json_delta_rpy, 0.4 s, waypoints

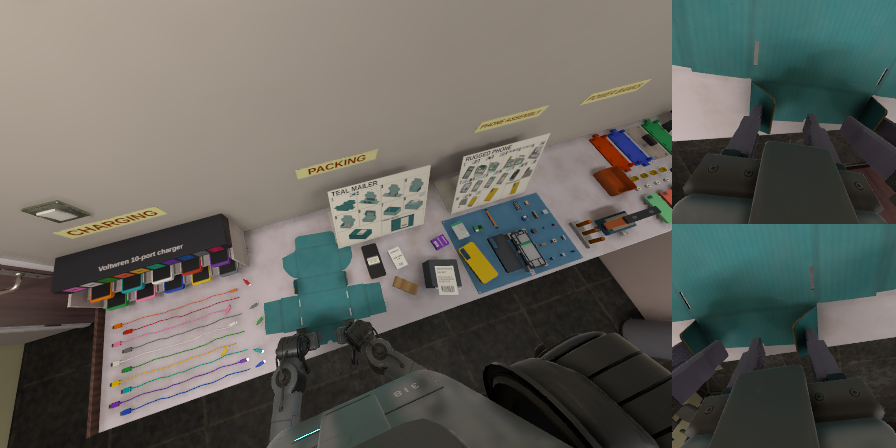R 132 -26 907, 3 17 -98, -17 -97 -18, 56. L 154 99 907, -3 -18 -98, -17 -97 18, 56. Base. Head -20 69. Camera 213 -19 1848, 34 -12 -93, -34 -94 0

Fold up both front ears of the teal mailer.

{"right": {"position": {"x": 1.5, "y": 12.0, "z": -30.8}, "rotation": {"roll": 1.6, "pitch": 0.0, "yaw": 0.0}}, "left": {"position": {"x": -2.6, "y": -12.2, "z": -31.6}, "rotation": {"roll": -1.4, "pitch": 0.5, "yaw": 0.0}}, "base": {"forward": 0.0, "left": 0.1, "turn_left": 0.0}}
